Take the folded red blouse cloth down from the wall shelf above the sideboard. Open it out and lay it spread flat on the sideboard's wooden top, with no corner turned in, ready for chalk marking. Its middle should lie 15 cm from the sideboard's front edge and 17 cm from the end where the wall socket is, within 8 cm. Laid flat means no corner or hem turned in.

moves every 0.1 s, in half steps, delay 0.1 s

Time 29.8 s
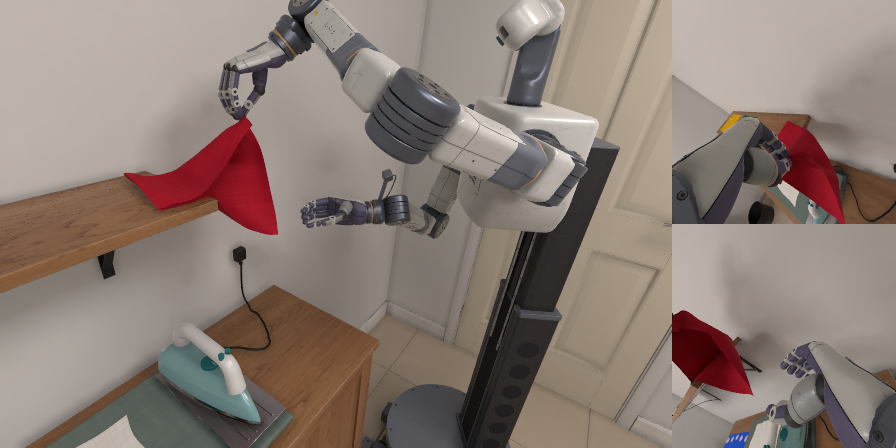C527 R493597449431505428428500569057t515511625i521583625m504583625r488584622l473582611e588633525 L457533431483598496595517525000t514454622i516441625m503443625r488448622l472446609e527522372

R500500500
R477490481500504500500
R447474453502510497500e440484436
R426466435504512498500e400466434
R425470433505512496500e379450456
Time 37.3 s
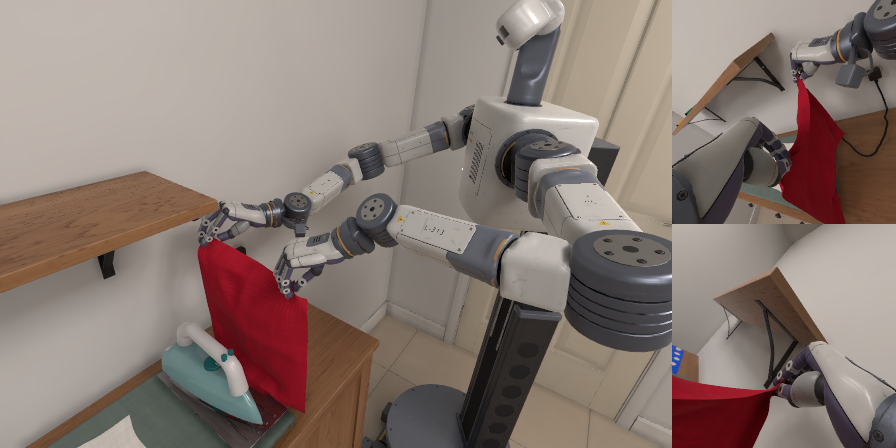C527 R434603423428557460450418472000t513543624i522550626m504551627r487547622l472588610e528581516 L487606391474597503596526490000t514454622i516441625m503443625r488448622l472446609e577554325

hold
L500500500
hold
hold
L498500499
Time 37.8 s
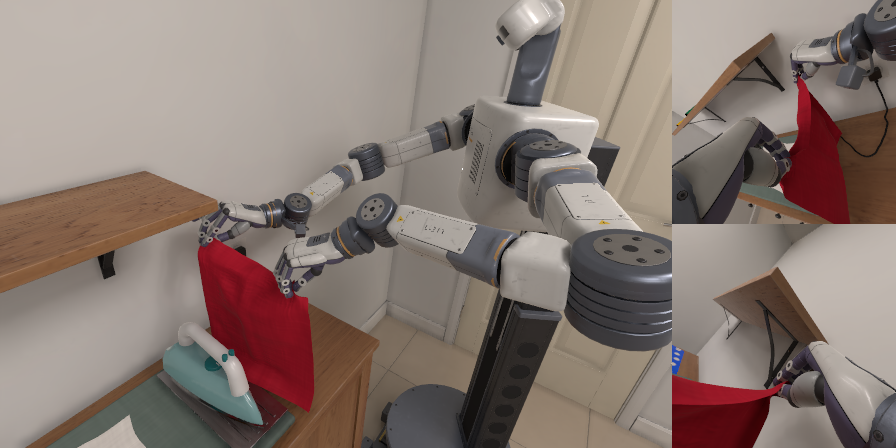C527 R435603423428557460450418472000t513543624i522550626m504551627r487547622l472588610e528581516 L487606391474597503596526490000t514454622i516441625m503443625r488448622l472446609e577554325

hold
hold
L500500500
hold
hold
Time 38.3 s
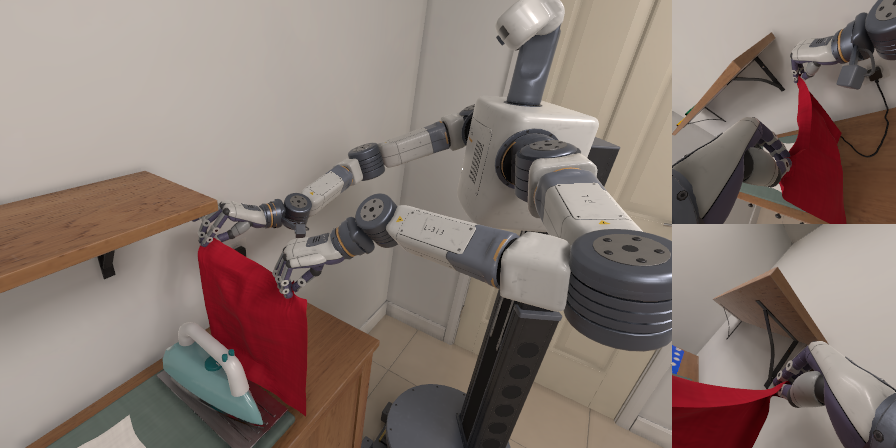C527 R435603423428557460450418472000t513543624i522550626m504551627r487547622l472588610e528581516 L486606391474597503596526490000t514454622i516441625m503443625r488448622l472446609e577554325

hold
R520516531e502506543 L524516532
R542532562e508518582 L547534562
R559544586e520528607 L561544587501500498500e454520517
R563544591e528528606 L562542590500498497500e442522523
